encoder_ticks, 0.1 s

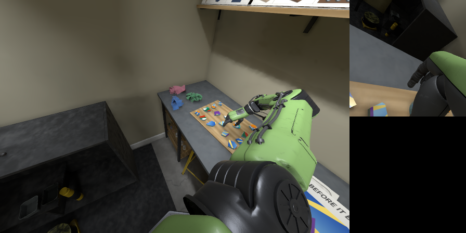R joints -59 91 45 71 43, 255 -665 126, 13 -5 -99, 61 79 4, 42, tips 15 8 124, 15 86 125, 6 44 74, -10 40 66. Torso joints 771. Base. Head -40 45. Camera 100 -72 711, 55 -44 -71, -64 -77 -2
1382,3084,2555,2852,2541,42,15,8,124,15,86,125,6,44,74,-10,40,66,771,0,0,2048,1593,2560

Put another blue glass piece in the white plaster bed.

1382,3084,2555,2852,2540,42,15,8,124,15,86,125,6,44,74,-10,40,66,766,0,0,2048,1595,2560
